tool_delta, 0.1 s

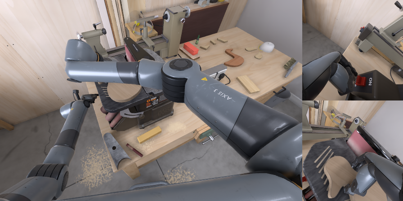R -186 471 482, -1 100 -1, 67 1 74, 49, tips 16 9 124, 26 76 124, 6 73 123, -14 43 56. L -345 696 533, 68 43 60, 73 -45 -51, 0, tips 23 -44 81, 24 -48 124, 6 -44 75, -13 -40 67. Base. Head -7 54. Camera 1581, 0 81 58, 100 0 0

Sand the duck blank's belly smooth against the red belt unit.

R500506500499500501485t501545487i501486498m499482493r500500500 L504504509500500500500t500500500i500501499m500500500r500500500 B500500500 E501500
